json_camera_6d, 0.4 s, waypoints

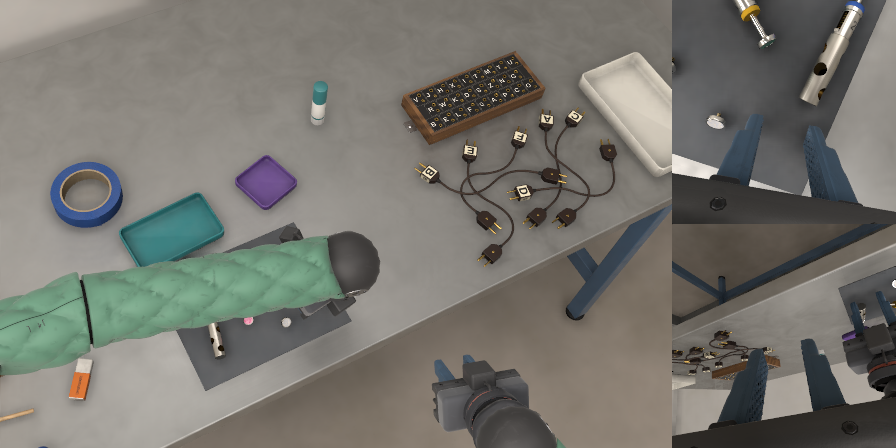R 162 195 1151, -20 -27 94, -98 14 -17, 30. L -34 115 1321, -23 29 93, 79 -50 36, 36. Camera 1227, 8 -50 -86
{"right": {"position": [0.162, 0.195, 1.151], "rotation": [0.088, 0.953, 0.288, -0.976, 0.140, -0.166], "gripper": 0.030}, "left": {"position": [-0.034, 0.115, 1.321], "rotation": [-0.565, -0.817, 0.117, 0.791, -0.497, 0.356], "gripper": 0.036}}

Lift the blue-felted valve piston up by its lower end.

{"right": {"position": [0.161, 0.196, 1.148], "rotation": [0.087, 0.953, 0.290, -0.976, 0.140, -0.165], "gripper": 0.030}, "left": {"position": [-0.042, 0.076, 1.314], "rotation": [-0.424, -0.891, 0.164, 0.885, -0.368, 0.286], "gripper": 0.039}}
